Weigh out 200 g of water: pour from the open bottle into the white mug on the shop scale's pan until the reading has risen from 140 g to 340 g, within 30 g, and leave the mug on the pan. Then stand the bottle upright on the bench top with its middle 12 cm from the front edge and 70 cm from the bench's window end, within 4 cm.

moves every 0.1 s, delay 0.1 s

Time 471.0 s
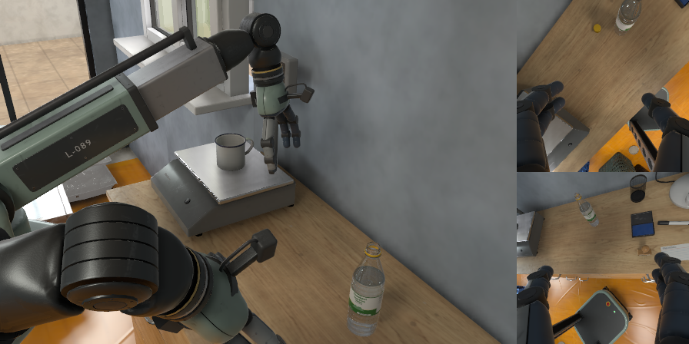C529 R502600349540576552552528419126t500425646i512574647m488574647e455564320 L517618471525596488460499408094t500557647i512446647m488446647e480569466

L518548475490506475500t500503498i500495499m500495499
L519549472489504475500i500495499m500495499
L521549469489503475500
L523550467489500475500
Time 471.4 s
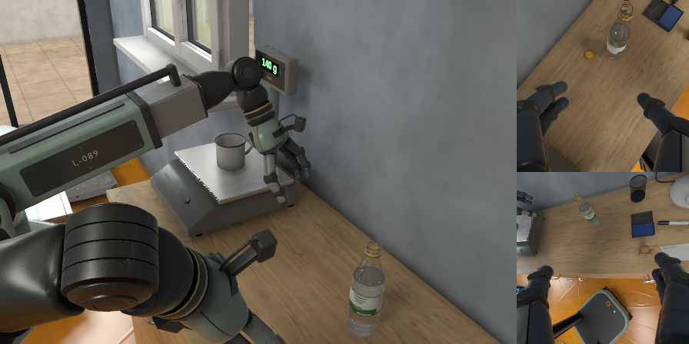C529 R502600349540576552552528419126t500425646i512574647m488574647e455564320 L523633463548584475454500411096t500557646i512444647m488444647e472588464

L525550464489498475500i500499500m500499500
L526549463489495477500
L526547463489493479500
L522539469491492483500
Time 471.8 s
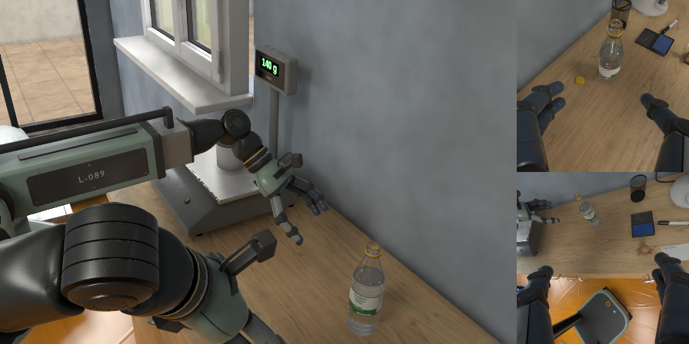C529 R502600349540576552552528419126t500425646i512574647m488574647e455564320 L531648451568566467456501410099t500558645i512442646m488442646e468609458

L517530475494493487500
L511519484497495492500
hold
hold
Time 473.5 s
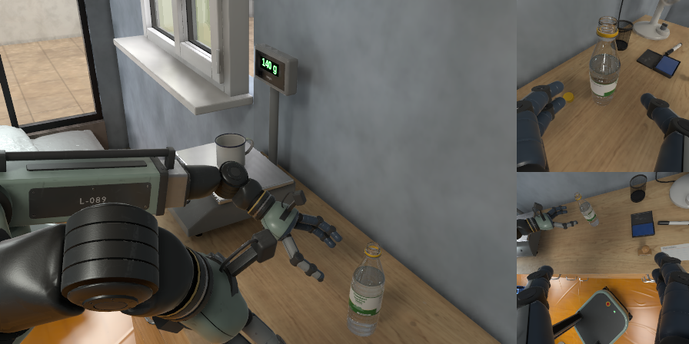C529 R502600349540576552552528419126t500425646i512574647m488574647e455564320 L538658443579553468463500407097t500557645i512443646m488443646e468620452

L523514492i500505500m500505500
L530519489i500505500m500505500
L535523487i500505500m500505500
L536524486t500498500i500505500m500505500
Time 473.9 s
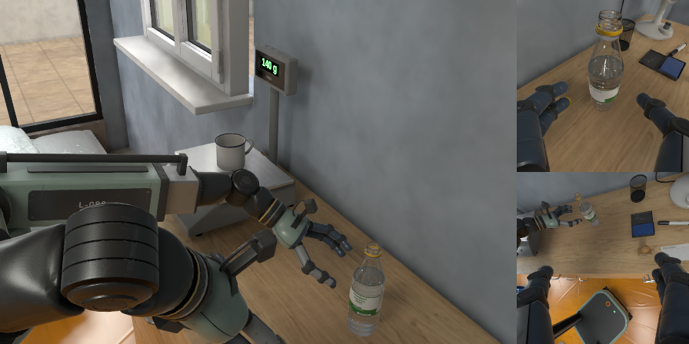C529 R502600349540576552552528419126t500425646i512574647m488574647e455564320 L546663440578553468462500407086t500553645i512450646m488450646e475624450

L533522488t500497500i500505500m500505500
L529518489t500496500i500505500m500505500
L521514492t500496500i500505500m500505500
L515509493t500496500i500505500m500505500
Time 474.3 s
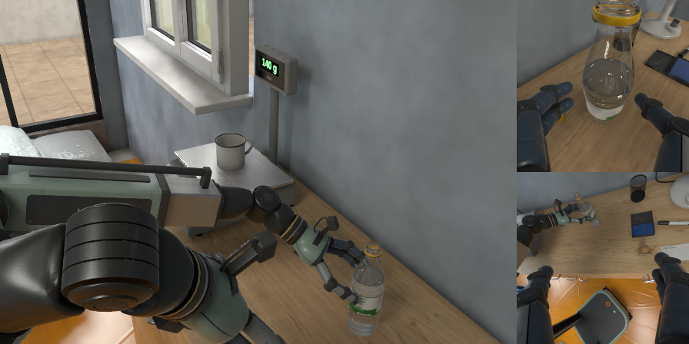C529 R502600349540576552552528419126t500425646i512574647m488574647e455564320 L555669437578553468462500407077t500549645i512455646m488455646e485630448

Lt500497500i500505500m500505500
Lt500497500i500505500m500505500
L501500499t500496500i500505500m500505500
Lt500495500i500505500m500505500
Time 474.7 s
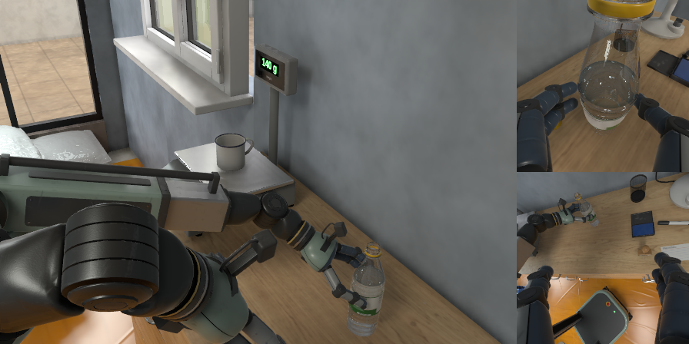C529 R502600349540576552552528419126t500425646i512574647m488574647e455564320 L557671436579553468463500407067t500545645i512461646m488461646e487631447

Lt500495500i500505500m500505500
Lt500499500i500505500m500505500
Li500505500m500505500
Lt500501500i500505500m500505500
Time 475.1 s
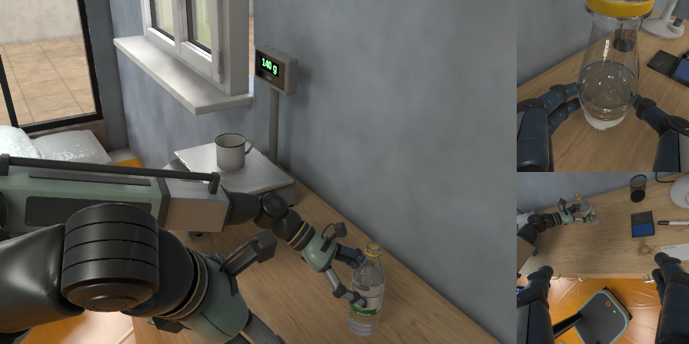C529 R502600349540576552552528419126t500425646i512574647m488574647e455564320 L557671436579553468463500407060t500543645i512466646m488466646e487631447

Lt500499500i500501500m500501500
Lt500487499i500507499m500507499
Lt500475496i500515497m500515497
Lt500468492i500522494m500522494
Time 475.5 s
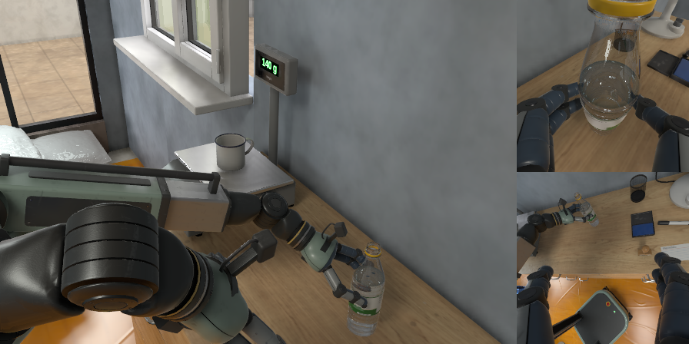C529 R502600349540576552552528419126t500425646i512574647m488574647e455564320 L557671436578553468463500407056t500541645i512468647m488468647e487631447

Li500522494m500522494
Lt500469492i500525493m500525493
hold
hold
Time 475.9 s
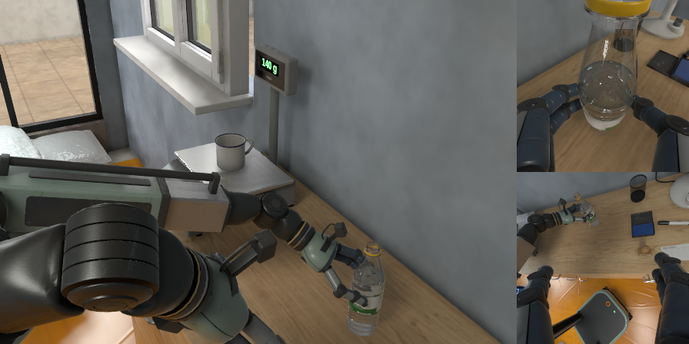C529 R502600349540576552552528419126t500425646i512574647m488574647e455564320 L557671436578553468463500407053t500539645i512469646m488469646e487631447

hold
hold
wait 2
L499494501
L498488503499499500500
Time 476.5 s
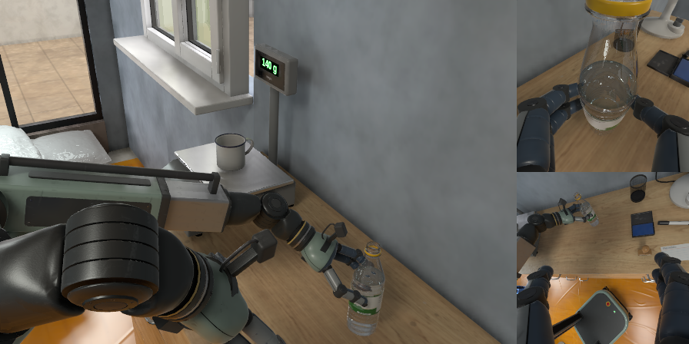C529 R502600349540576552552528419126t500425646i512574647m488574647e455564320 L557671436578553468463500407053t500539645i512469646m488469646e487631447

L494477508498498500500
L488467514495495501500
L479460525492492502500
L471458535488488504500
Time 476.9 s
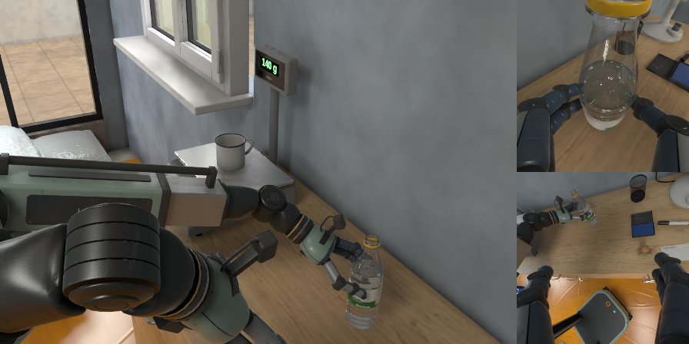C529 R502600349540576552552528419126t500425646i512574647m488574647e455564320 L555665439579553469465497406053t500539645i512469646m488469646e483625450

L465461544485486504500
L461466549483485504500
L460472553483486504500
L459476555483487503500
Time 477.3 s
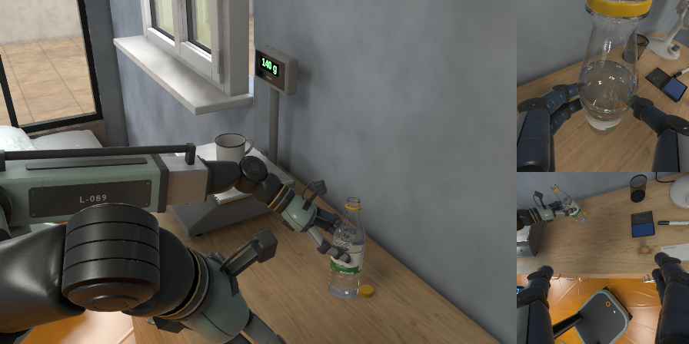C529 R502600349540576552552528419126t500425646i512574647m488574647e455564320 L545653452581552473480481404053t500539645i512469646m488469646e472617459

L459480557484488503500
L459483558485489502500
L459487558485490501500
L459489559485490501500
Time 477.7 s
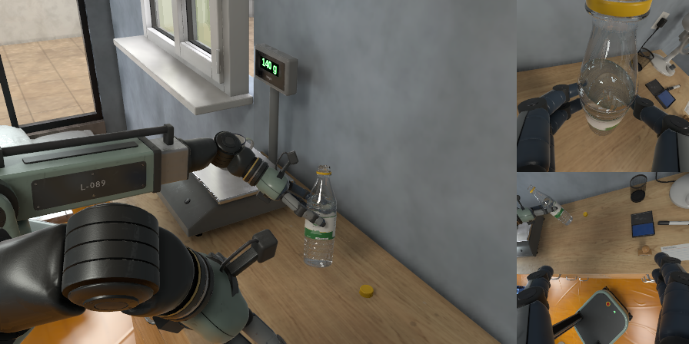C529 R502600349540576552552528419126t500425646i512574647m488574647e455564320 L533647470583550474493464407053t500539645i512469646m488469646e461613472

L459491559485491500500
L458493560485491500500
L458495559485492499500
L458497559485492499500
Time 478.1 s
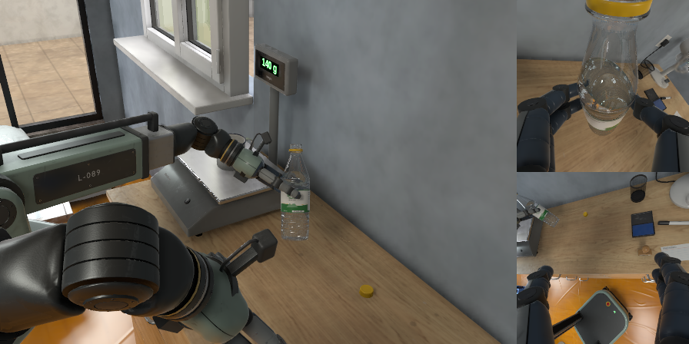C529 R502600349540576552552528419126t500425646i512574647m488574647e455564320 L520645489585546475502450414053t500539645i512469646m488469646e451614487

L458499559485493499500
L458501560484493499500
L458503559483493498500
L457505559481493498500
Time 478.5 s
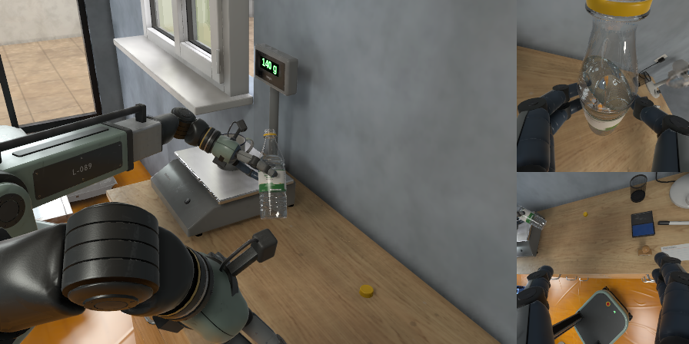C529 R502600349540576552552528419126t500425646i512574647m488574647e455564320 L509645506587542474507438422053t500539645i512469646m488469646e443616500

L458506557480494497500
L460507554478495496500
L466507546477496496500
L473506536478497496500
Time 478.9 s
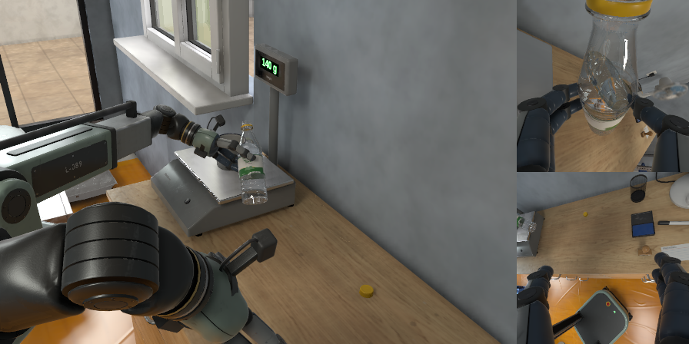C529 R502600349540576552552528419126t500425646i512574647m488574647e455564320 L495647526590533471510421440053t500539645i512469646m488469646e430624522

L482503523482498496500
L490502512487499497500
L495499505492499498500
hold
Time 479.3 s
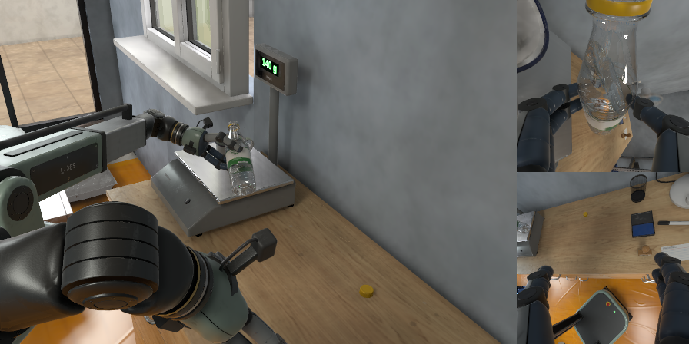C529 R502600349540576552552527419126t500425646i512574647m488574647e455564320 L490649534592524468508410456053t500539645i512469646m488469646e426629530

hold
hold
hold
hold
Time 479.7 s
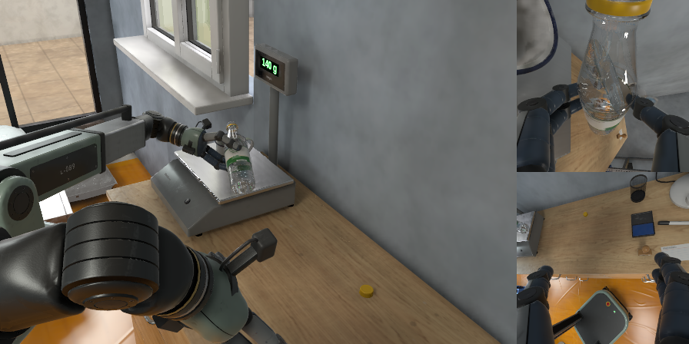C529 R502600349540576552552527419126t500425646i512574647m488574647e455564320 L489649534592522468508409458053t500539645i512469646m488469646e426629530

hold
L501498498
hold
hold
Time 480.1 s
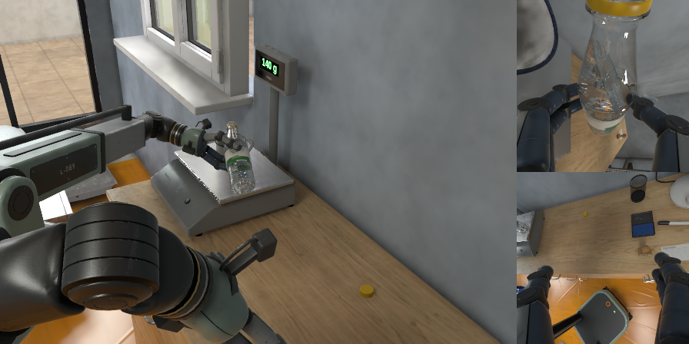C529 R502600349540576552552527419126t500425646i512574647m488574647e455564320 L489649534592522468508409458053t500539645i512469646m488469646e426629530

L500498497496500499500
L500498497492500499500
L500497496487500497500
L500495495484500496500
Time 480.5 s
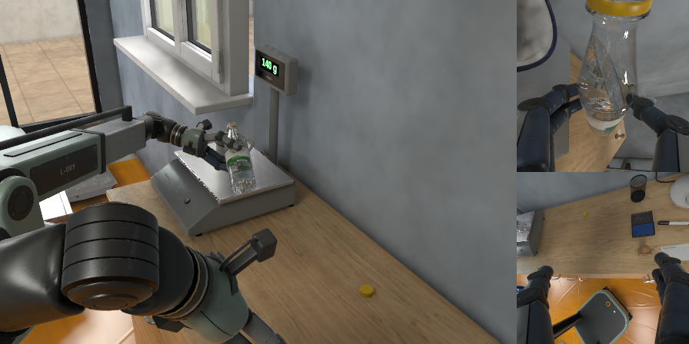C529 R502600349540576552552527419126t500425646i512574647m488574647e455564320 L490649533592521467507408462053t500539645i512469646m488469646e426631530

L500493495482500496500
L500491495482500496500
L500491496485500497500
L500493497488500497500
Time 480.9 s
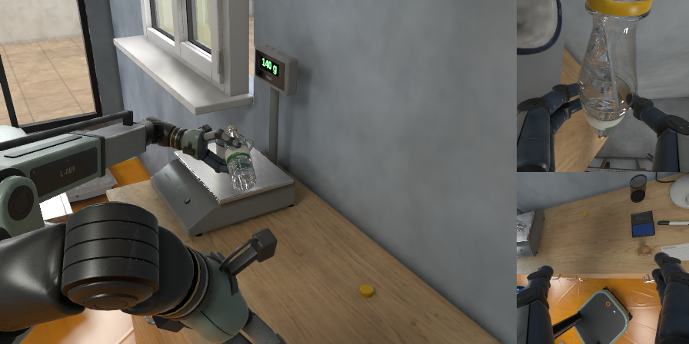C529 R502600349540576552552527419126t500425646i512574647m488574647e455564320 L490647532593511464504402480053t500539645i512469646m488469646e426634530

L500494498492500498500
L500495499494500499500
L500495499496500499500
L500496499497500499500
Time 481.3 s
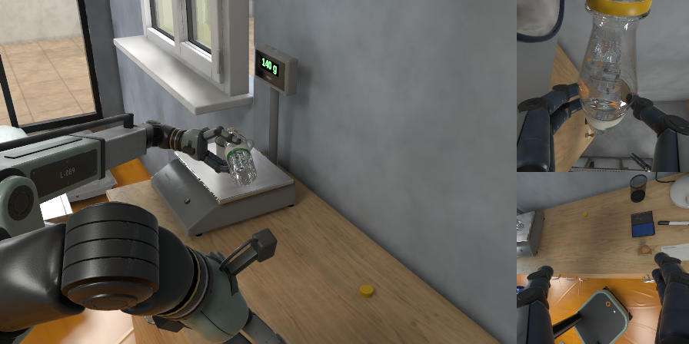C529 R502600349540576552552527419126t500425646i512574647m488574647e455564320 L490646532593506464502401489053t500539645i512469646m488469646e426635531

hold
L500497499498500500500
hold
L500497499498500500500
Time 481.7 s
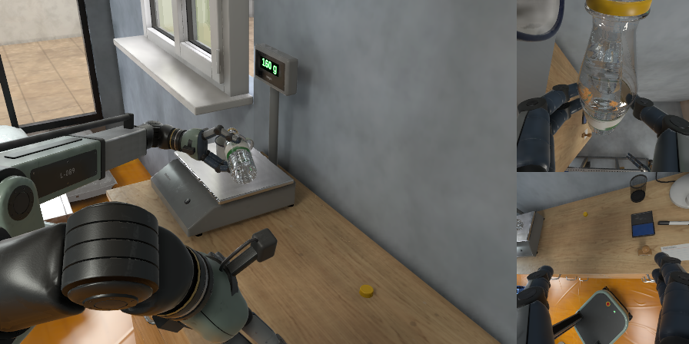C529 R502600349540576552552527419126t500425646i512574647m488574647e455564320 L490645532593504463501400491053t500539645i512469646m488469646e426636531

hold
L500497499
L500497499499500499500
hold
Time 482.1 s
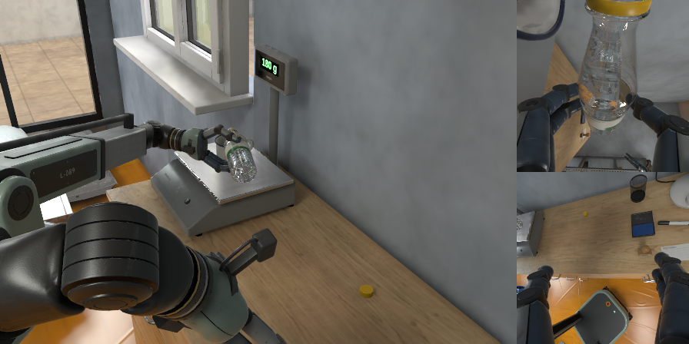C529 R502600349540576552552527419126t500425646i512574647m488574647e455564320 L490645532593504463501400493053t500539645i512469646m488469646e426636531

L500497499498500499500
hold
hold
L500497498499500500500
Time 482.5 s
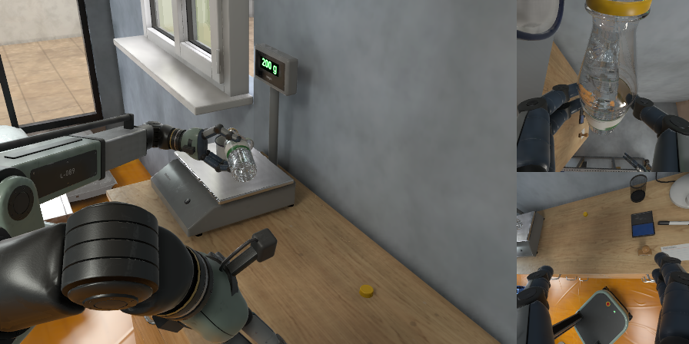C529 R502600349540576552552527419126t500425646i512574647m488574647e455564320 L490645532593503463500400494053t500539645i512469646m488469646e426636531

hold
hold
L500498499
hold
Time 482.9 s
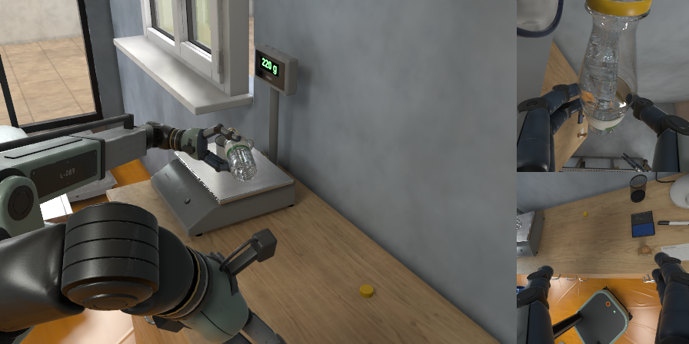C529 R502600349540576552552527419126t500425646i512574647m488574647e455564320 L490644532593502463501400495053t500539645i512469646m488469646e426636531

hold
hold
L500497499498500500500
L500496499497500499500
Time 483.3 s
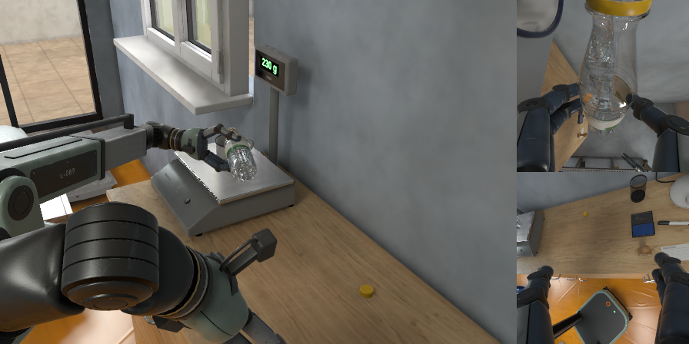C529 R502600349540576552552527419126t500425646i512574647m488574647e455564320 L490644532593502463501400495053t500539645i512469646m488469646e426636531

hold
L500496499497500499500
hold
hold
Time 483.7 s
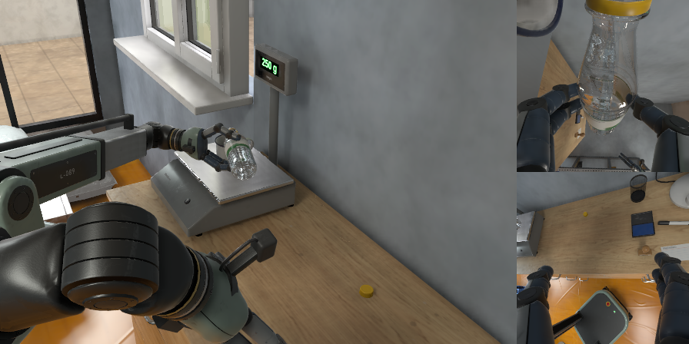C529 R502600349540576552552527419126t500425646i512574647m488574647e455564320 L490644532593501463500400498053t500539645i512469646m488469646e426636531

hold
hold
hold
hold
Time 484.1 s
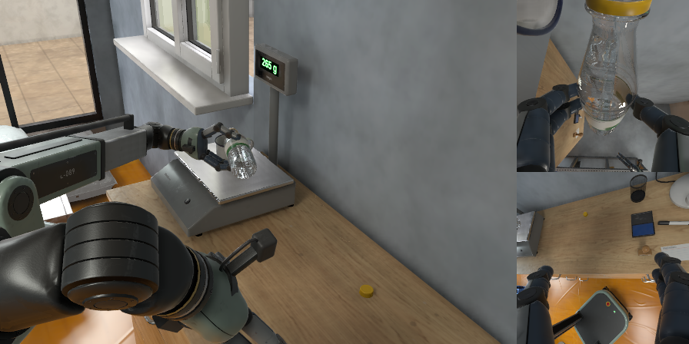C529 R502600349540576552552527419126t500425646i512574647m488574647e455564320 L490643532593500463500400499053t500539645i512469646m488469646e426636531

hold
hold
hold
L500498499
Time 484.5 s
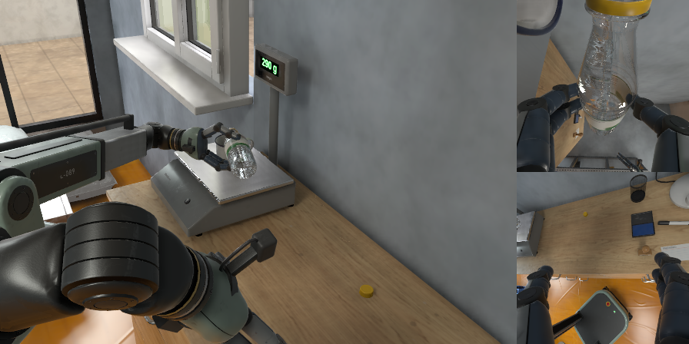C529 R502600349540576552552527419126t500425646i512574647m488574647e455564320 L490643532593500463500400499053t500539645i512469646m488469646e426636531

L500498499499500500500
L500497499
hold
hold
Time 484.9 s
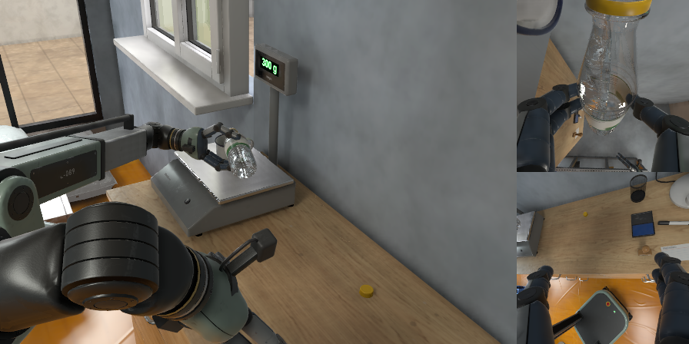C529 R502600349540576552552527419126t500425646i512574647m488574647e455564320 L490643532593500463500400500053t500539645i512469646m488469646e426636531

L500498499499500499500
L500498499
L500498499
L500497499499500500500
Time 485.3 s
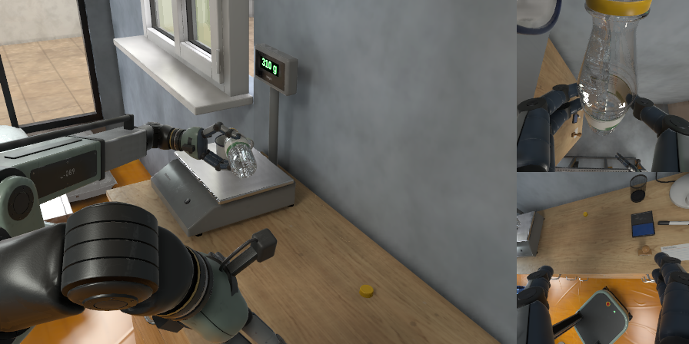C529 R502600349540576552552527419126t500425646i512574647m488574647e455564320 L490643532593499463499400500053t500539645i512469646m488469646e426637531

hold
L498499499503502501500
L496502499507504501500
L494504498513508502500
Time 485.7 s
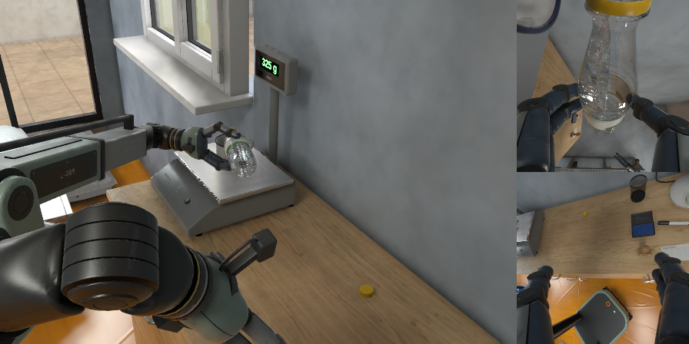C529 R502600349540576552552527419126t500425646i512574647m488574647e455564320 L490643532593500463500400500053t500539645i512469646m488469646e426636532

L493506496518510503500
L493505491521512503500
L494504487522513502500
L497501480522514501500
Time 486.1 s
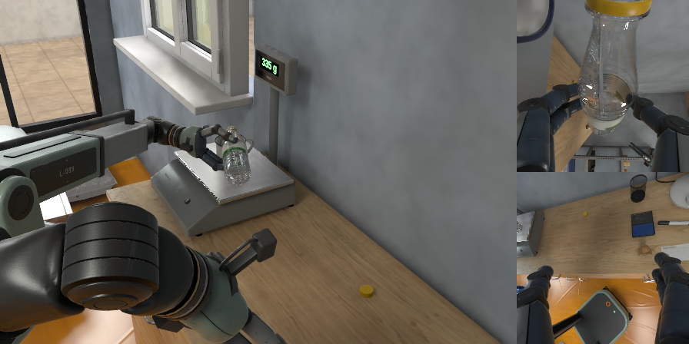C529 R502600349540576552552527419126t500425646i512574647m488574647e455564320 L487645530588510454501402481053t500539645i512469646m488469646e427633535

L499498474523515500500
L501496466522515500500
L503495459522515499500
L506493453521516498500
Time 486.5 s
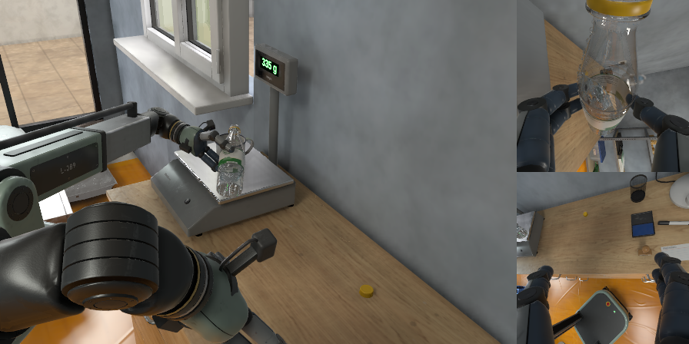C529 R502600349540576552552527419126t500425646i512574647m488574647e455564320 L487646522580522445496409458053t500539645i512469646m488469646e431626531

L508493447521516497500
L510492442521517496500
L511492439520517495500
L511493436519517494500
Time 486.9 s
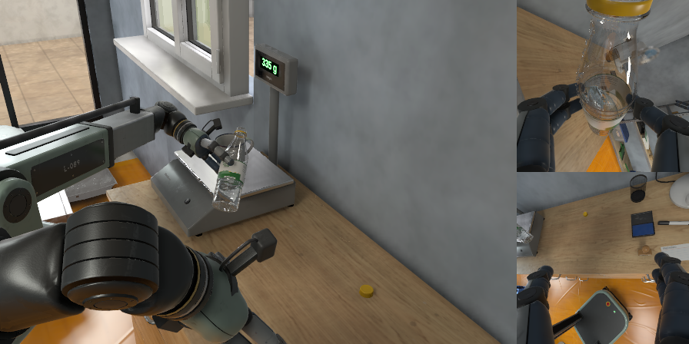C529 R502600349540576552552527419126t500425646i512574647m488574647e455564320 L489644506571533438485422440053t500539645i512469646m488469646e436619518

L512493434519518493500
L513495432518518493500
L513496432518518492500
L513499433517518491500
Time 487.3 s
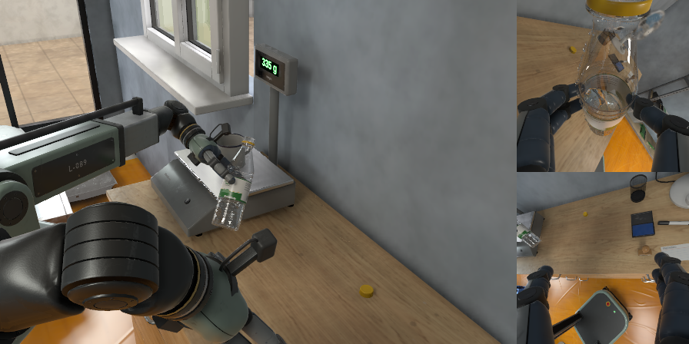C529 R502600349540576552552527419126t500425646i512574647m488574647e455564320 L492643485562542434467437430053t500539645i512469646m488469646e443614502

L513501435516518490500
L512504437515519490500
L511506440515519489500
L510509444514519489500
